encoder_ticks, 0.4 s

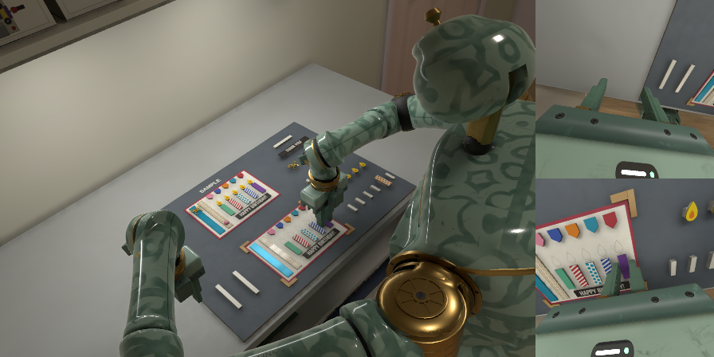R joints 62 35 -70 120 107 -127 137, 389 -127 21, 0 0 -100, -27 -96 0, 16. L joints 96 53 -90 104 121 -106 69, 493 270 109, 0 0 -100, -26 -96 0, 60. Torso joints 285. Base. Camera 35 591 893, 43 -60 -67, -85 -51 -8
2753,2448,1247,3418,3263,607,3611,16,3141,2655,1022,3232,3425,841,2834,60,285,0,0,2048

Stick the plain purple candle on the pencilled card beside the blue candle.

2762,2448,1245,3420,3272,605,3616,17,3142,2655,1022,3232,3425,841,2834,60,285,0,0,2048
